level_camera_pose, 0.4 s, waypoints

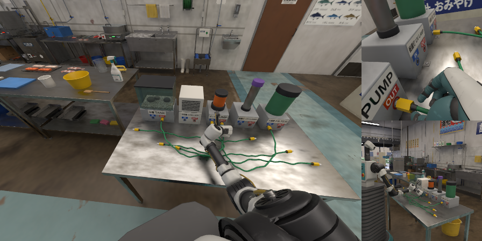R 302 617 576, 7 67 74, 99 0 -10, 7, tips 15 32 124, 15 65 125, 6 43 74, -10 41 66, -21 39 59. Base. Head -24 42. Camera 659, 1 69 72, 100 -1 0
R575654394507567574599500490007t500500500i500500500m500500500r500500500l500500500 B500500500 E500500

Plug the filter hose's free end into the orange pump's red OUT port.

R575654394507567574599500490005t500498500i501491500l501500500
